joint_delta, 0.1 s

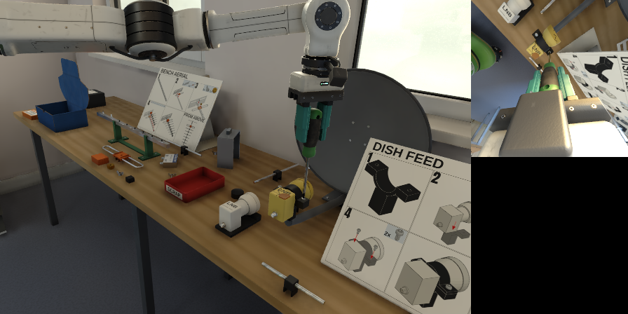R joints 28 86 66 31 -67 -99 -114, 796 -494 293, 0 0 -100, 84 -54 0, 33. Torso joints 391. Base. Camera 169 -772 526, 74 55 -39, 61 -79 2

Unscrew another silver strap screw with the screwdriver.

R501491474504525497201467 B500500500
